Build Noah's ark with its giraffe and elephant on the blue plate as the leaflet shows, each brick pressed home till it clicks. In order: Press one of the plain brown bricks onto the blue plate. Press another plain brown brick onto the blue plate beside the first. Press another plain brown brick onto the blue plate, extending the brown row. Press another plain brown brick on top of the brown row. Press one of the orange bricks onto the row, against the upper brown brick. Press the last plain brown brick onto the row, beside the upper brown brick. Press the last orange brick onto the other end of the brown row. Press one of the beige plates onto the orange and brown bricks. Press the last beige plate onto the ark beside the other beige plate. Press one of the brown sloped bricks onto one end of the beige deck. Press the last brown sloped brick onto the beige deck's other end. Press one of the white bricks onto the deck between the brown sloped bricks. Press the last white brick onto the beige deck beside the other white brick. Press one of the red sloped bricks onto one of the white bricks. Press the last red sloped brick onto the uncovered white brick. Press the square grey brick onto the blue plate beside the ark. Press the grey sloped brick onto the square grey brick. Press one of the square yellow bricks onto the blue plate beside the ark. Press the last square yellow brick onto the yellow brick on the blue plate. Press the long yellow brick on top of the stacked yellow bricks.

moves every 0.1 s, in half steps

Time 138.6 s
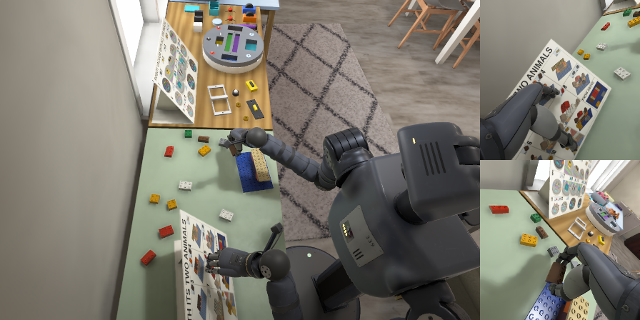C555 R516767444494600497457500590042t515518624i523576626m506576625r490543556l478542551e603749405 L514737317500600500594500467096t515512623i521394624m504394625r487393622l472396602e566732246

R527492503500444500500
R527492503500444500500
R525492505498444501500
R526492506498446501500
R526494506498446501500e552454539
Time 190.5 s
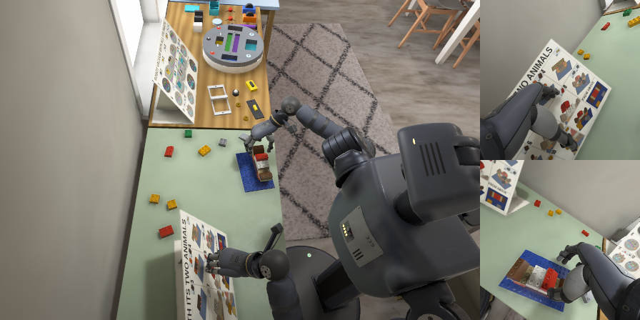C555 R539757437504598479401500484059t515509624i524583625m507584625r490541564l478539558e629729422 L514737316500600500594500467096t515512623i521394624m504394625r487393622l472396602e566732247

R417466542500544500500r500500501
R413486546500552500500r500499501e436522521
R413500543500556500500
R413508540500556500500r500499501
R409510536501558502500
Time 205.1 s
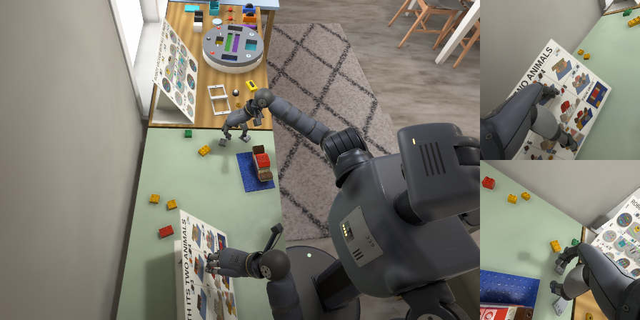C555 R514759454509599491401510508035t515523623i523573625m506573625r490540565l479539559e604733433 L514737316500600500594500467096t515512623i521394624m504394625r487393622l472396602e566732247

R437544549512520492500
R452548539510516494500
R467548526507510496500
R483544514
R492532507
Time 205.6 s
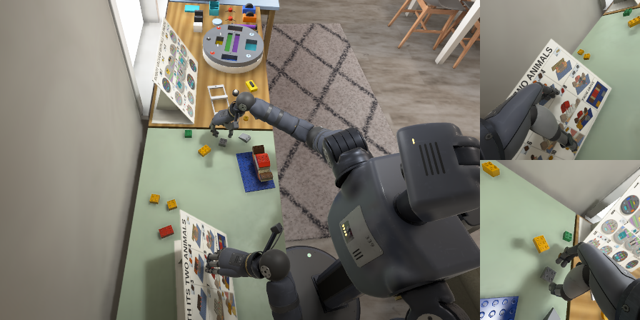C555 R503771464514599497403514521042t515519625i523575626m506576626r490540566l479539560e593733435 L514737316500600500594500467096t515512623i521394624m504394625r487393622l472396602e566732247

R500518500
hold
R502502499
hold
hold
hold
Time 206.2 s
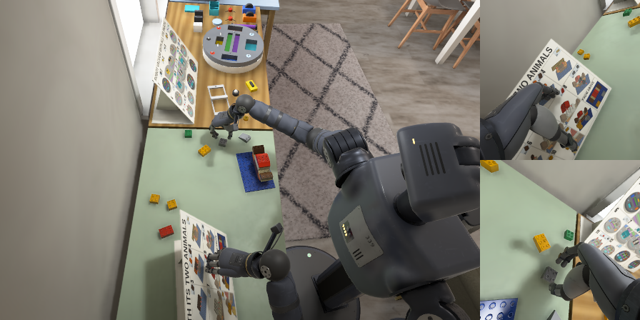C555 R502773464513599497403514520042t515519625i523575626m506576626r490540566l479539560e593734435 L514737316500600500594500467096t515512623i521394624m504394625r487393622l472396602e566732247

R502512499500502500500
R503526497500504500500
R503534497
R502532499
R500526500
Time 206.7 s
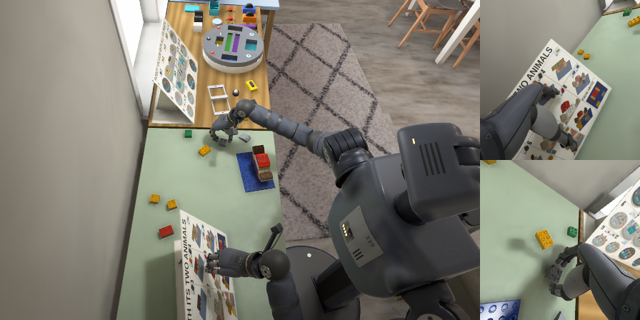C555 R503780463513599497403514522042t515519625i523575626m506576626r490540566l479539560e593735433 L514737316500600500594500467096t515512623i521394624m504394625r487393622l472396602e566732247

R500520500t500505500i500495500m500495500
R500512500t500506500i500494500
R500506500t500506500i500494500m500494500
Rt500505500i500494500m500494500
Rt500505500i500494500m500494500
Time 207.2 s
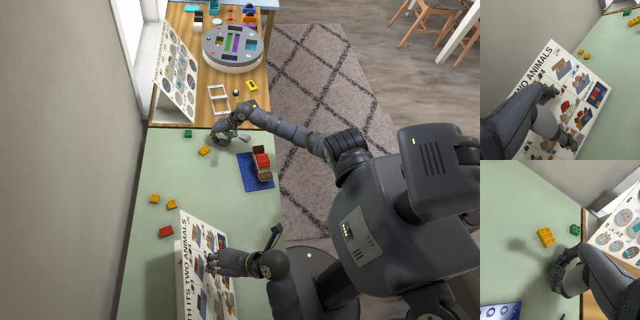C555 R503783463513599497403514522030t515524625i523569626m506569626r490540566l479539560e593736432 L514737316500600500594500467096t515512623i521394624m504394625r487393622l472396602e566732247

Rt500501499i500498499m500499499
Rt500509497i500496498m500497498r500500499l500500499
Rt501517495i499494498m500494497r500500497l501500497
Rt502520495i499491498m500492497
Rr500500497
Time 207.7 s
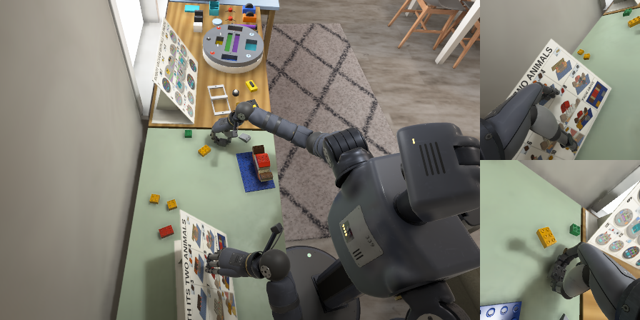C555 R503783463513599497403514522027t515526624i524568625m507568625r490540563l479539557e593736432 L514737316500600500594500467096t515512623i521394624m504394625r487393622l472396602e566732247

Rt502517496m499491497r500500497l501500498
R500496497l500500498
R506480489r500500497l500500498
R516462476r500500497l500500498
R528456450500490500500
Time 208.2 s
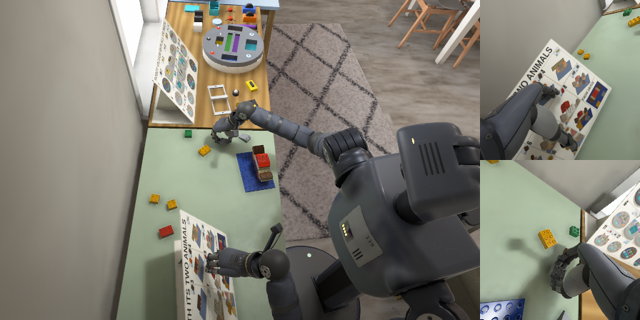C555 R504779461513599497403514522027t516526624i524568625m506568625r490540560l479539554e596736432 L514737316500600500594500467096t515512623i521394624m504394625r487393622l472396602e566732247

R541462425500480500500r500501497l500501498
R549472413498474501500e559506476
R552482410498472501500
R551492409498472501500t501517495m500492497r499501499l500501499
R551498406498470501500
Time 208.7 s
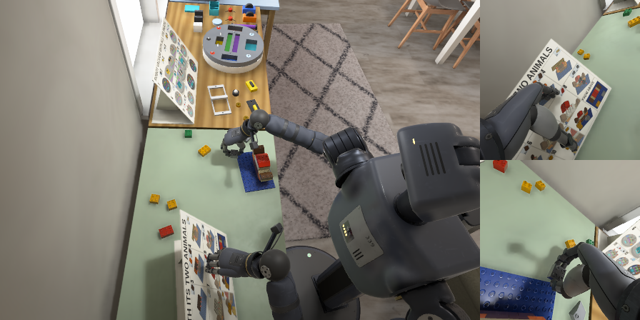C555 R517772439512599500401512500027t516526624i524568625m506568625r490541557l478541552e611737426 L514737316500600500594500467096t515512623i521394624m504394625r487393622l472396602e566732247

R551502409498470501500
R548506414498474501500i499490497r500502499l500501499
R541514428498480501500
R533522443498488501500
R521528463
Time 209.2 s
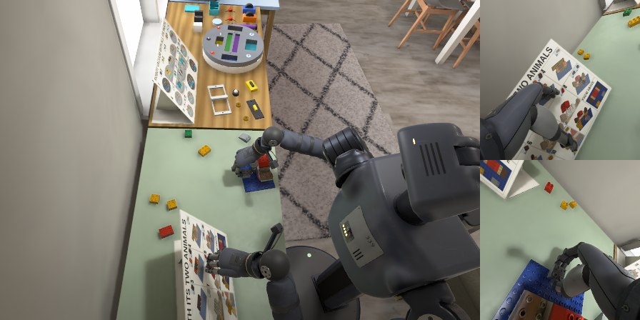C555 R529775418511599502403511480027t515526624i524568625m506568625r490543556l478542551e624735419 L514737316500600500594500467096t515512623i521394624m504394625r487393622l472396602e566732247

R508526482
R503516495499500498500
R502506499
hold
hold
R500502500
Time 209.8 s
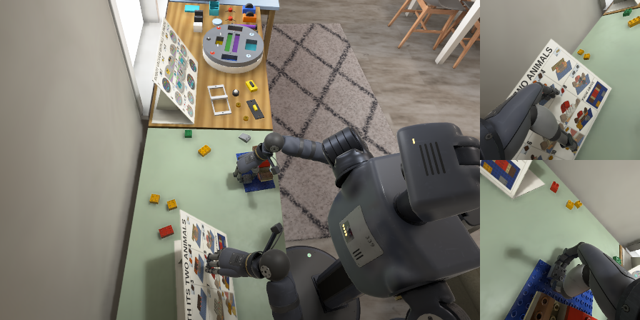C555 R530778416511599501403511479027t515526624i524568625m506568625r490543556l478542551e626736416 L514737316500600500594500467096t515512623i521394624m504394625r487393622l472396602e566732247

R498506501500498497500
R498508501
R500510500
R500508500
R502506499
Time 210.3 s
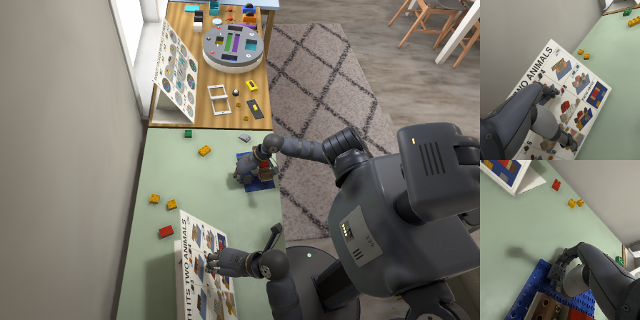C555 R530780416512599501403512478027t515526624i524568625m506568625r490543556l478542551e625736417 L514737316500600500594500467096t515512623i521394624m504394625r487393622l472396602e566732246

hold
R500502500
hold
hold
R500508500t503526491i498487496m500488496
R500514500t504531489i498485495m499486495
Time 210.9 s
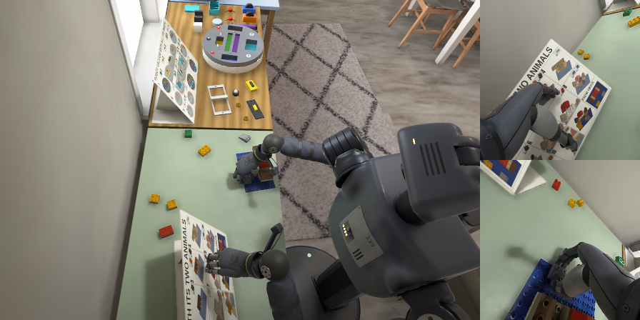C555 R530781416512599502403512478027t515526624i524567625m506568625r490543556l478542551e625736416 L514737316500600500594500467096t515512623i521394624m504394625r487393622l472396602e566732246

R500518500i498484496
R500522500m499486495
R500522500t504532488
R501524502
hold
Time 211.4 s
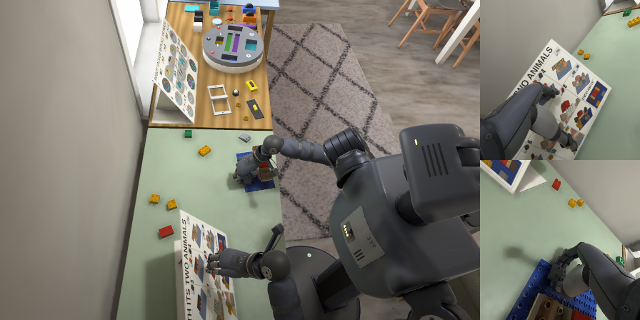C555 R529782416511599502403511478026t515525624i523566625m506566624r490543556l478542551e625736416 L515737316500600500594500467096t515512623i521394624m504394625r487393622l472396602e566732246

R503522500500500497500
R503516500
R503510500t502525493i499489497m500490497
R501506502t501509498i500496499m500496499
R501502502t500499500i500501500m500501500e502502493
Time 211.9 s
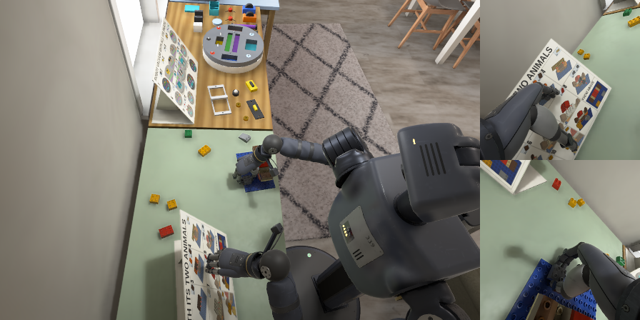C555 R529782416512599502403512478027t515524624i524566625m506566624r490543556l478542551e625736416 L514737316500600500594500467096t515512623i521394624m504394625r487393622l472396602e566732246

R503500500t500498500i500502500m500502500
R503498500t500497500i500503500m500503500
Rt500496500i500504500m500504500
Rt500495500i500508500m500508500r500498504l501498503
Ri500506500m500506500r500499503l500499503
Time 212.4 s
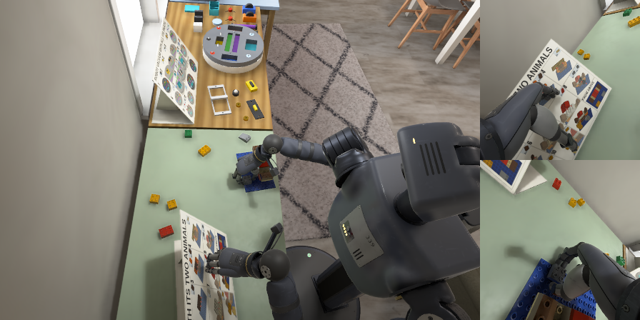C555 R530781416512599502403512478040t515519624i524573625m506574625r490542558l478541552e625736416 L514737316500600500594500467096t515512623i521394624m504394625r487393622l472396602e566732246

Rt500498500m500504501r500498507l501498506
R498494501r500499504l500499504
R497472503
R494448511500498500500r500500502l500500502
R481432533500488503500r500500502
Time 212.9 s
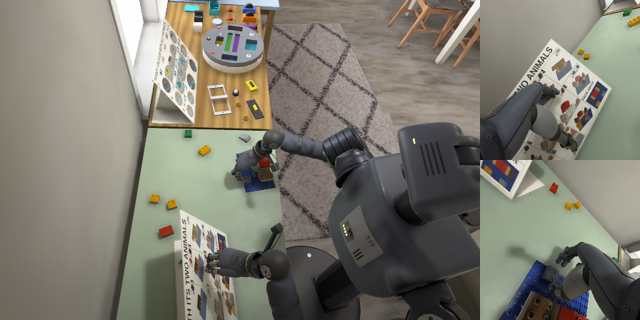C555 R529774418512599502403512477043t515517624i524575625m506576625r490541563l478540558e624735418 L514737316500600500594500467096t515512623i521394624m504394625r487393622l472396602e566732246

R466430556498478504500r500500502l501500502
R452450576498470504500r500500502
R448472590498464504500e437474568
R457484600498464507500r500499501
R475488606498464507500
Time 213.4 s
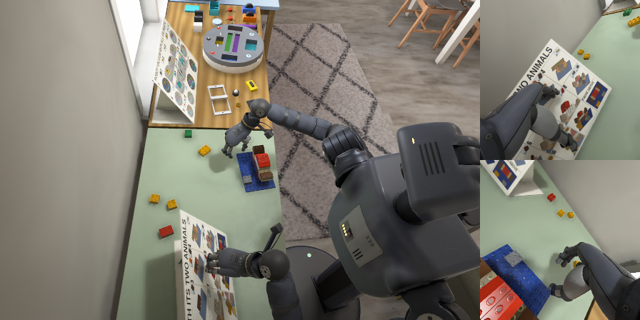C555 R518764438507600503413508452043t515517624i524575625m506576625r490541565l479540559e610728436 L514737316500600500594500467096t515512623i521394624m504394625r487393622l472396602e566732246

R503490608497464505500
R526492607497464505500
R543502603497464505500
R551512593497466505500
R544530573498474504500
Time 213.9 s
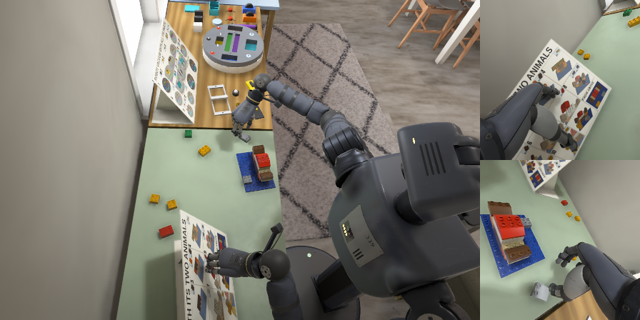C555 R524764465501600500432501426043t515517624i524575625m506576625r490540566l479540559e604720445 L514737316500600500594500467096t515512623i521394624m504394625r487393622l472396602e566732246

R530544550498482501500
R517546525500490500500
R506536510
R501522502
hold
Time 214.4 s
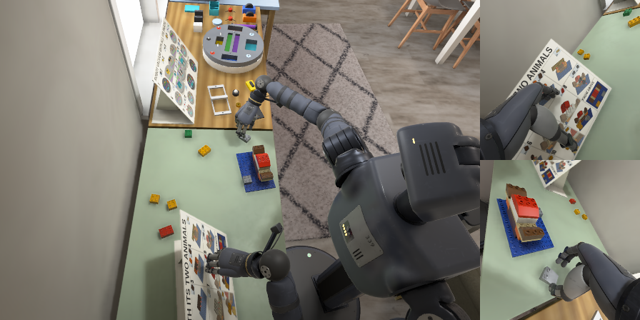C555 R528773472500600500439500421043t515517624i524575625m506576625r490540566l479540559e601720446 L514737316500600500594500467096t515512623i521394624m504394625r487393622l472396602e566732246

hold
hold
R502512499500498500500
R502526496
R502534496
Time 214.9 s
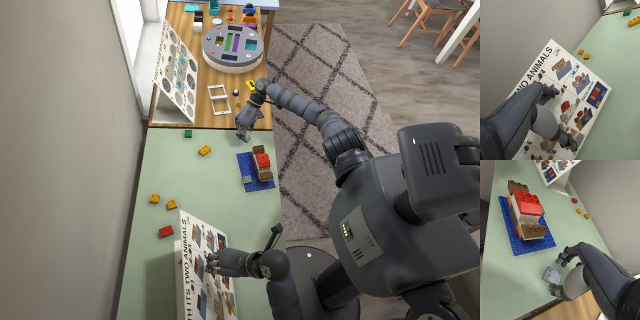C555 R529777472500600500440500420043t515517624i524575625m506576625r490540566l479540559e601720445 L514737316500600500594500467096t515512623i521394624m504394625r487393622l472396602e566732246

R500534497
R502528499
R500520500t500504500i500496500m500495500
R500512500t500505500i500495500
R500506500t500505500m500495500
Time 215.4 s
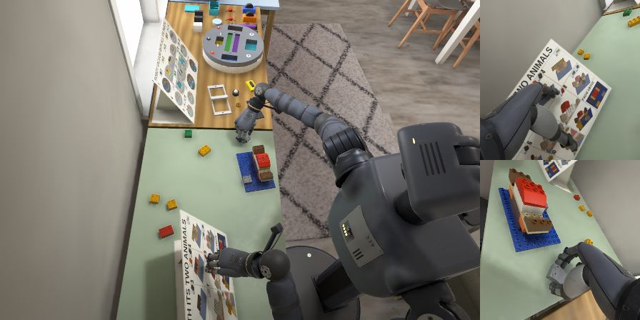C555 R529783472500600500440500420036t515521624i524572625m506572625r490540566l479540559e599722444 L514737316500600500594500467096t515512623i521394624m504394625r487393622l472396602e566732246

Rt500504500i500495500m500495500
Rt500504500i500495500m500495500
Rt500504500i500495500m500495500
Rt500499500i500495500m500494500
Rt500506499i500498500m500497499
Rt501514496i499495498m500495497r500500497l500500498
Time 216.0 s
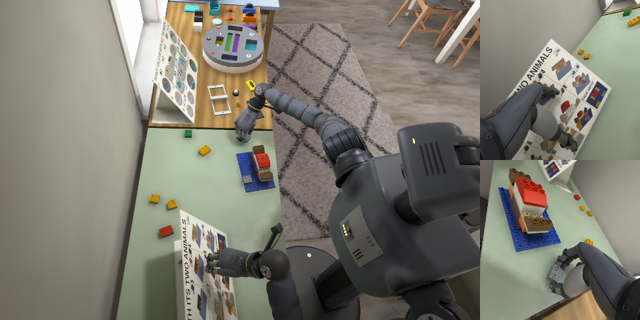C555 R529783472500600500440500420029t515522625i524566626m506566626r490540566l479540559e599723444 L514737316500600500594500467096t515512623i521394624m504394625r487393622l472396602e566732246

Rt502522494i499494497m500494496
Rt502520495i499493498m500493497r500500497l501500497
R500496497i499491498m499491497r500500497
R495478491m499490497r500500497l501501498
R489458481500502500500r500500497l500500498
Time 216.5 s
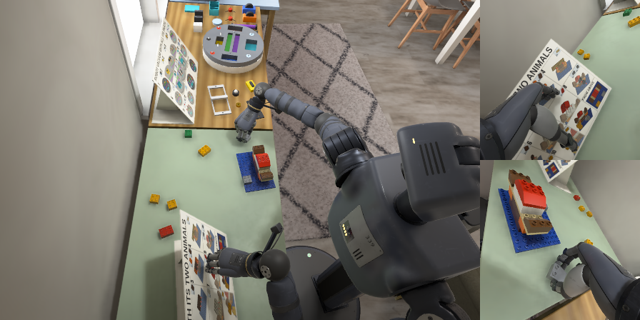C555 R528782471500600500440500420026t515526624i524567625m506567625r490540562l479540556e600722444 L514737316500600500594500467096t515512623i521394624m504394625r487393622l472396602e566732246

R475450458500512500500
R461456433500524500500r500501497l500500498
R454468419500530500500
R456480412500534500500
R467486407500536500500t501518495r499501498l500501498
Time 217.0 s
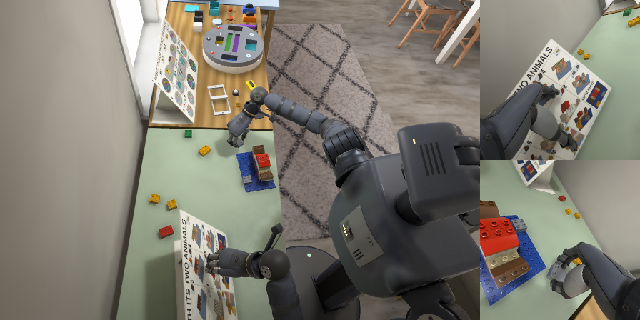C555 R518771454500600501424501435026t515525624i524567625m506567625r490541558l479540553e605726439 L514737316500600500594500467096t515512623i521394624m504394625r487393622l472396602e566732246

R485486402497538500500
R509486403497538500500
R527486406498536501500r500502499l500501499
R542490411498536501500
R547496417498534501500
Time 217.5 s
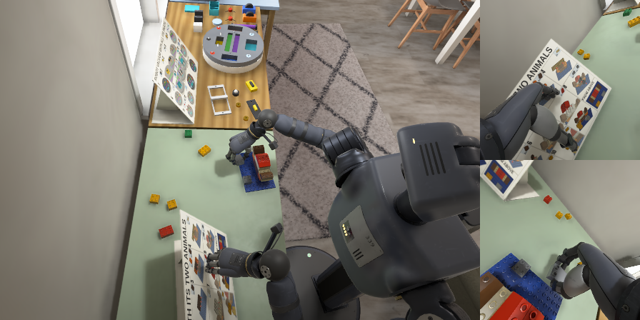C555 R522768429500600500407500464026t515525624i524567625m506567625r490543556l478542551e619733426 L514737316500600500594500467096t515512623i521394624m504394625r487393622l472396602e566732247

R543508431499524498500
R534520447499514498500
R522528468
R510528484e517498486
R503518495e508494501
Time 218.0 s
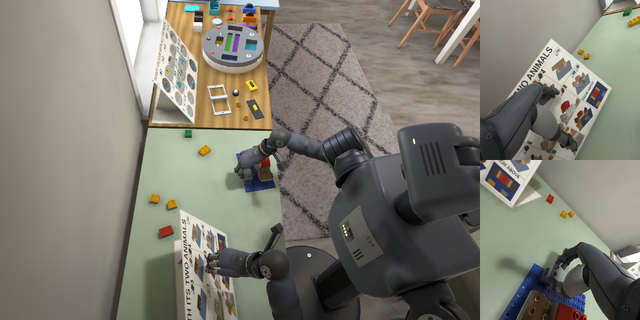C555 R529773416500600499403500476026t515525624i524567625m506567625r490543556l478542551e629735413 L514737316500600500594500467096t515512623i521394624m504394625r487393622l472396602e566732246

Re504496505
hold
R500500500
hold
R501504502501500502500
R503506503
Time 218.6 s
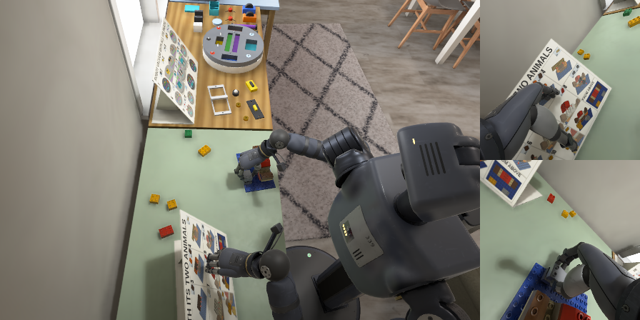C555 R530774416500600499403500476026t515525624i524567625m506567625r490543556l478542551e630735414 L514737316500600500594500467096t515512623i521394624m504394625r487393622l472396602e566732246

R501506502501500502500
R500506500
R500506500
R500506500
hold
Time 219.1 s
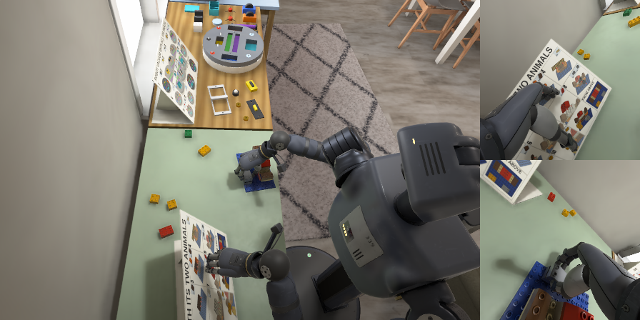C555 R530776417499600500403499476026t515525624i524567625m506567625r490543556l478542551e630735413 L514737316500600500594500467096t515512623i521394624m504394625r487393622l472396602e566732246

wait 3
R502498499
hold
hold
R499500498
R499502498
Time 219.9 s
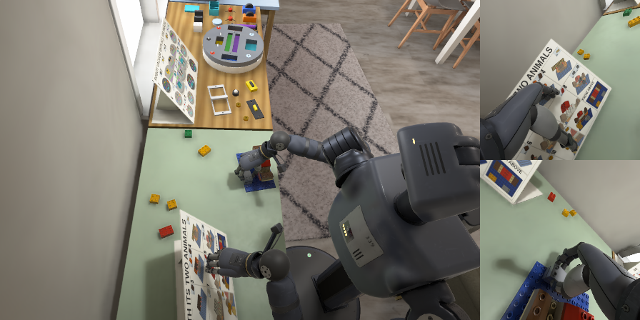C555 R530776416500600500403500476026t515525624i524567625m506567625r490543556l478542551e630735413 L514737316500600500594500467096t515512623i521394624m504394625r487393622l472396602e566732246

R500504500
R500504500
hold
R500504500
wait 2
R500510500t502526492i498486496m500487495e503496503
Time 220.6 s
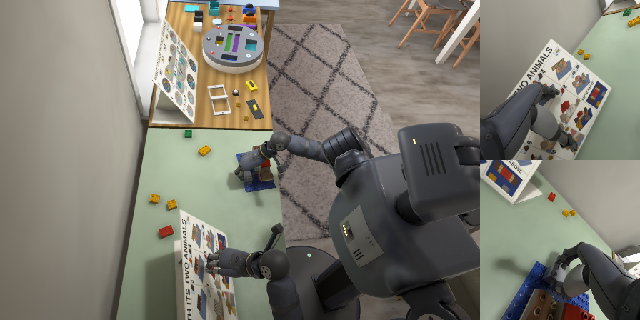C555 R530776416499600500403499476026t515525624i524567625m506566625r490543556l478542551e630735413 L514737316500600500594500467096t515512623i521394624m504394625r487393622l472396602e566732246

R500516500t502531489i498484495m500485494e505492509
R500520500e504496505
R500522500500500500500e503500497
R500522500
R500524500t504532488m499485494
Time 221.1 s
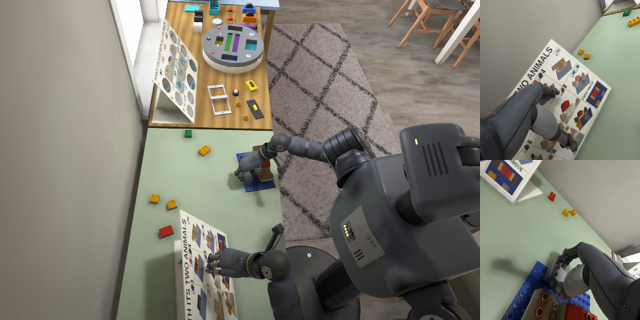C555 R530777416498600501403498476025t515525624i524566625m507566625r490543556l478542551e631733414 L515737316500600500594500467096t515512623i521394624m504394625r487393622l472396602e566732246

R500524500
hold
R503516500
R503510500t502525493i498489497m499489497
R500506500t501508498i499496499m500496499
R500502500t500499500i500501500m500501500
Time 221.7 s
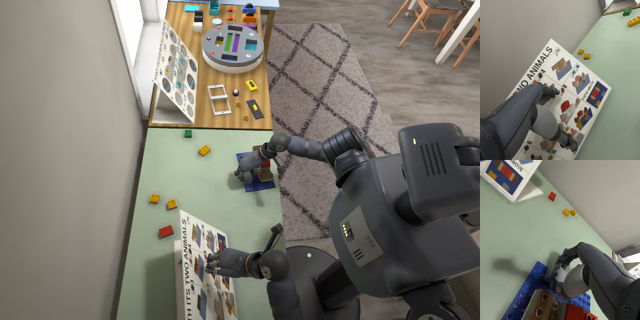C555 R530777416499600500403499475026t515524624i523566625m506566625r490543556l478542551e631733414 L514737316500600500594500467096t515512623i521394624m504394625r487393622l472396602e566732246

R501500502t500498500i501502500m500502500
R503498500t500497500i500503500m500503500
Rt500496500i500504500m500504500
R500498500t500494500i500507500m500508500r500498504l500498504
Rt500497500r500499504l500499503
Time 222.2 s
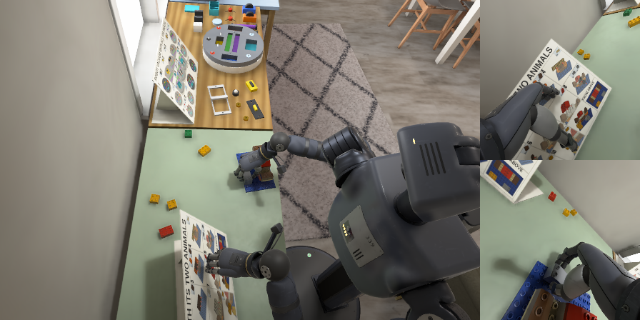C555 R530777416499600500403499476037t515519624i524571625m506571625r490542556l478541551e631733414 L514737316500600500594500467096t515512623i521394624m504394625r487393622l472396602e566732246

Rr500498507l501498506
R499496498i500502500l501500503
R496474495r500500504l500500503
R491450489r500500502l500500502
R474438472500498500500r500500502
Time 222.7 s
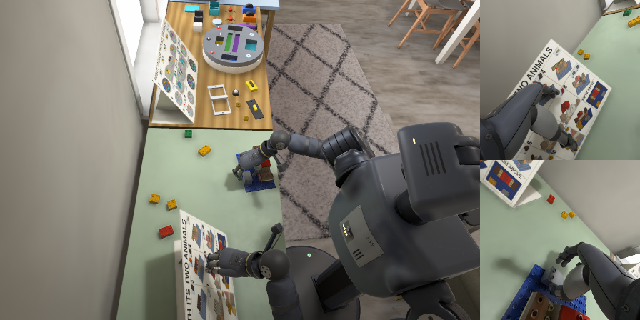C555 R529771415499600500403499476043t515518624i524576625m506576625r490541564l478540557e630733416 L514737316500600500594500467096t515512623i521394624m504394625r487393622l472396602e566732246

R455438451500496500500
R438454434500494500500r500500502l501500501
R429474427500494500500
R425488425500494500500e394540499
R420496429500494500500l500499501e390538492
